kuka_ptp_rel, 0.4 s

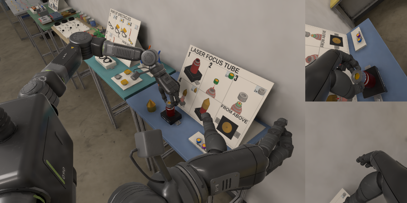R joints 62 61 -21 131 -129 67 -58, 470 -211 472, 59 79 -18, 80 -59 6, 96, tips 15 -12 123, 21 106 124, 4 106 125, -13 107 122, -28 104 102. L joints 100 64 -111 95 120 -48 -47, 476 283 98, 0 0 -100, -45 89 0, 26, tips 16 -28 124, 24 -69 125, 6 -68 125, -10 -40 64, -21 -39 57. Torso joints 325. Base. Camera 297 -415 756, 11 74 -66, 95 -27 -14

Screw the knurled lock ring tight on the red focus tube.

R: PTP_REL {A1 0.14, A2 -0.02, A3 0.01, A4 -0.01, A5 0.08, A6 0.09, A7 -0.01}
L: PTP_REL {A1 -1.35, A2 -2.90, A3 1.45, A4 -5.85, A5 7.42, A6 -7.65, A7 -15.60}
L: GRIP(9.7)
L: SET_thumb({thumb_x 0.7, thumb_y -13.4, thumb_z -6.1})
L: SET_index({index_x -1.2, index_y 7.0, index_z -2.5})
L: SET_middle({middle_x -0.3, middle_y 6.6, middle_z -2.6})
L: SET_ring({ring_x 0.1, ring_y 0.1, ring_z -3.9})
L: SET_little({little_x 0.6, little_y -0.6, little_z -2.6})
